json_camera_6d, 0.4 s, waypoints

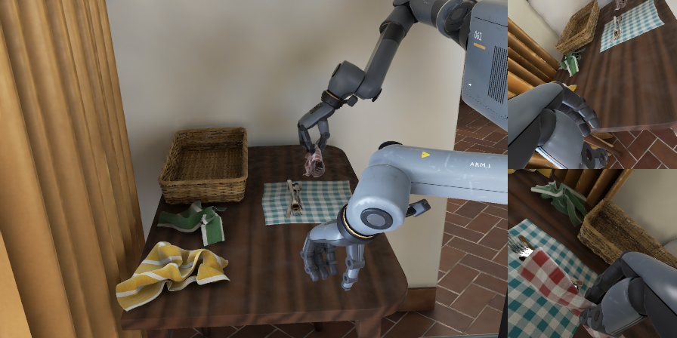R 173 -53 1444, 13 91 40, -99 13 4, 0, tips 17 34 124, 24 52 125, 6 50 126, -13 48 121. L 144 182 881, 4 92 40, 52 32 -79, 28, tips 17 -24 123, 25 -69 125, 6 -68 124, -15 -69 121. Base. Camera 648, -4 -92 -40
{"right": {"position": [0.173, -0.053, 1.444], "rotation": [0.019, 0.398, -0.917, -0.991, 0.128, 0.036], "gripper": 0.000, "thumb": [0.017, 0.034, 0.124], "index": [0.024, 0.052, 0.125], "middle": [0.006, 0.050, 0.126], "ring": [-0.013, 0.048, 0.121]}, "left": {"position": [0.144, 0.182, 0.881], "rotation": [0.851, -0.239, 0.467, 0.523, 0.322, -0.789], "gripper": 0.028, "thumb": [0.017, -0.024, 0.123], "index": [0.025, -0.069, 0.125], "middle": [0.006, -0.068, 0.124], "ring": [-0.015, -0.069, 0.121]}, "base": [0.000, 0.000, 0.000]}

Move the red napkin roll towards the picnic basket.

{"right": {"position": [0.183, -0.078, 1.506], "rotation": [0.020, 0.400, -0.916, -0.982, 0.181, 0.057], "gripper": 0.000, "thumb": [0.018, 0.050, 0.119], "index": [0.023, 0.042, 0.122], "middle": [0.006, 0.044, 0.123], "ring": [-0.012, 0.048, 0.121]}, "left": {"position": [0.144, 0.182, 0.881], "rotation": [0.851, -0.239, 0.467, 0.523, 0.322, -0.789], "gripper": 0.028, "thumb": [0.016, -0.024, 0.123], "index": [0.025, -0.069, 0.125], "middle": [0.006, -0.068, 0.124], "ring": [-0.015, -0.069, 0.121]}, "base": [0.000, 0.000, 0.000]}
